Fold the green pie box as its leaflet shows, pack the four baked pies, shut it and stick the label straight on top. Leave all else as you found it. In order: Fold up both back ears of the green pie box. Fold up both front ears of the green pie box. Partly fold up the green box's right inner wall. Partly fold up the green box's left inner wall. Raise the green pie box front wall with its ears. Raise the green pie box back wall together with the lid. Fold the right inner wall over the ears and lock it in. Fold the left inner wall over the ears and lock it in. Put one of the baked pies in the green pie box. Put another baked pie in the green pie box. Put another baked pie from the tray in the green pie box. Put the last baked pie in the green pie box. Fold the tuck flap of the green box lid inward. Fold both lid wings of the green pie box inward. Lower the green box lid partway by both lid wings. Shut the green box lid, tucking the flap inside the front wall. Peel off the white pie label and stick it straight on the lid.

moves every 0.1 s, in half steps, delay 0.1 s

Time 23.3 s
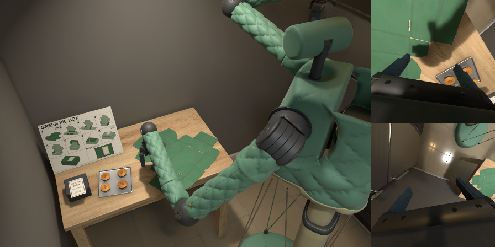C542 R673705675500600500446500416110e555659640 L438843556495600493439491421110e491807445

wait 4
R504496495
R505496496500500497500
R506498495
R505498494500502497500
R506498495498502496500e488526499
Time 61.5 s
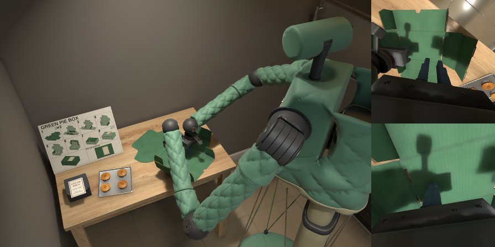C542 R494864590498600498440497420015e600770650 L477830556505599514418512443040e498812430

R489472474510498493540 L528504459496568529540
R488490476505500496540 L526504462496566529531
R486498479500500500540 L526504465494568531500
R486500479500500500531 L530506467494568531500
R490508483e474504485 L528506469494568531500
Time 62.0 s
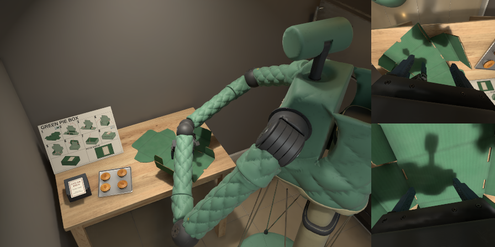C542 R490861584502600502441503419106e593770647 L484831546484598513401484502090e487801416

R492514487 L527508470494566528500
R495518494 L522512474494566528500
R499522494 L520522477496564529500
R502524497 L519552482498544519500
R503522500 L518582483498520509500
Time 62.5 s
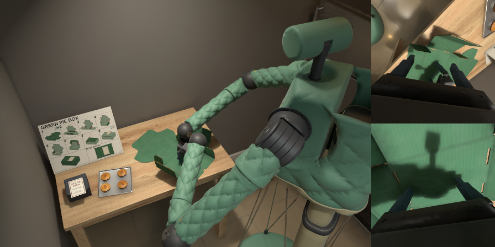C542 R489867582502600503441503419106e590772644 L489838540470593522424463553090e481793405

R503524500 L514590488499506502500
R503522500 L508576496
R503522502 L502544501
R503522502 L500518500
hold
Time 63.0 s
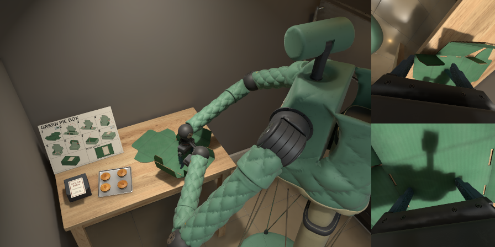C542 R489868582500600500441500419106e591774644 L491854538470593522426462555090e486796403

hold
L500498500
hold
L499506504
L496524509500498500500
L494526511
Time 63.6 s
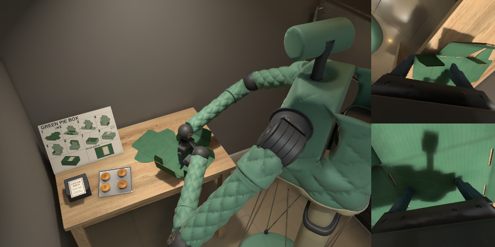C542 R489869582500600500441500419106e591774644 L490855539470593522425463555090e486797404

L492510511
L488488509
L487474510
R504520501 L481462516
R504520501505500496500 L472456521
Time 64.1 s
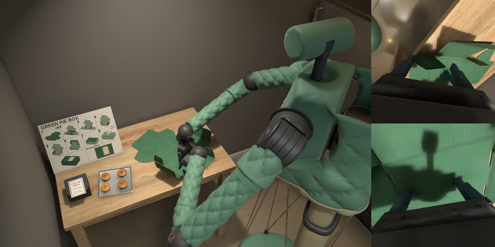C542 R489868582500600500441500419106e591774644 L488855542470593521425463555091e485796406

R500498500500500500500 L503500500500500500500
hold
hold
L501492498
hold
